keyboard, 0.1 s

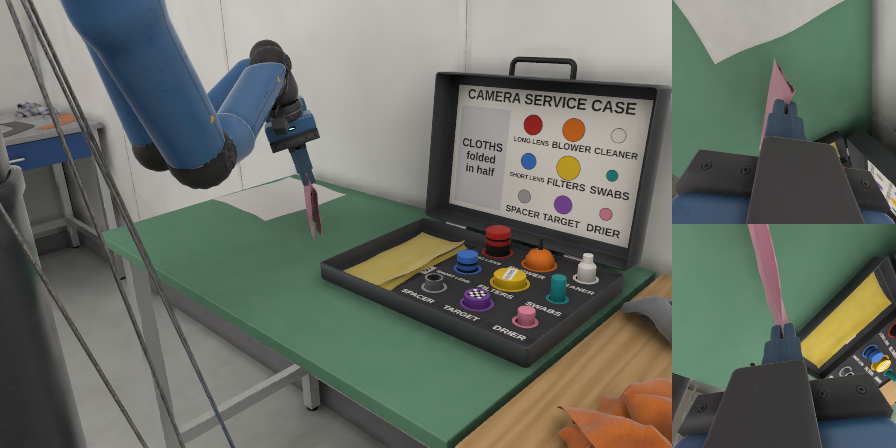R -77 342 1152, 23 97 3, 96 -24 13, 2. L -104 344 1349, 23 97 2, 96 -23 13, 2. Base. Camera 498, -2 36 93, 100 6 0

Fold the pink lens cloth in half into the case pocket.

R> x2 L> x2 B 0 0 -2.7
